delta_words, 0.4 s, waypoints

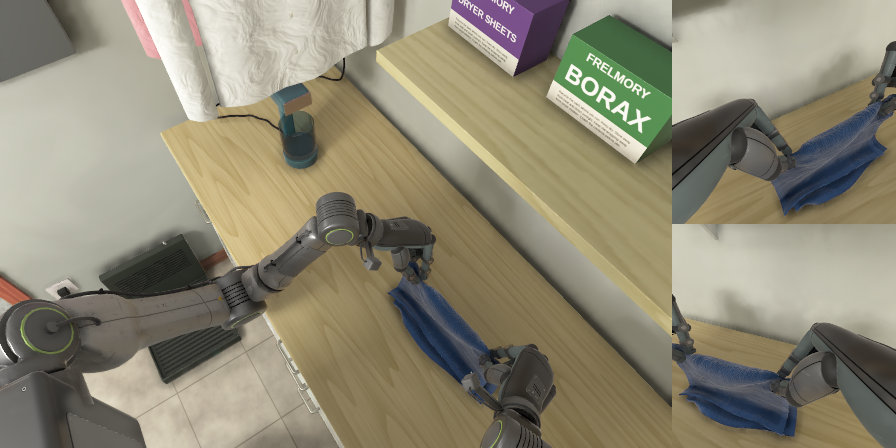R 249 888 273, -20 84 49, 82 -13 56, 0, tips 21 40 148, 20 59 149, 8 54 75, -12 51 67, -26 50 61. L 132 888 444, 26 93 -26, -89 12 -45, 0, tips 19 -42 149, 20 -60 149, 7 -54 74, -12 -51 67, -26 -50 61. Camera 1048, -4 84 54, 100 5 0

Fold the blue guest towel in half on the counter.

R left 50 up 70 near 40 tipaway 1t501531487i506471485m500500500r500500500l501499501 L left 50 up 70 near 40 cw 1 tipright 1t503467486i506527486m500501500r500500500l501501501
